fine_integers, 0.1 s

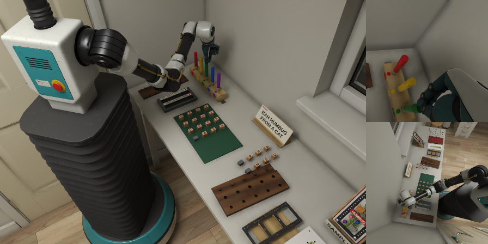R 551 -363 927, -18 1 -98, 98 -6 -18, 0, tips 14 44 123, 24 48 124, 6 51 124, -10 43 56, -22 42 51. Base. Camera -679 -666 1850, 63 24 -74, 29 -96 -7
55125,-36253,92681,-21912,-20561,1898,0,1384,4366,12328,2374,4792,12447,613,5119,12426,-1010,4328,5616,-2164,4201,5083,0,0,0

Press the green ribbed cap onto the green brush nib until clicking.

54775,-36469,92726,-21803,-20473,2029,10,1647,5563,11904,2229,4391,12270,553,4608,12194,-1027,4335,5617,-2209,4222,5012,11,4,5
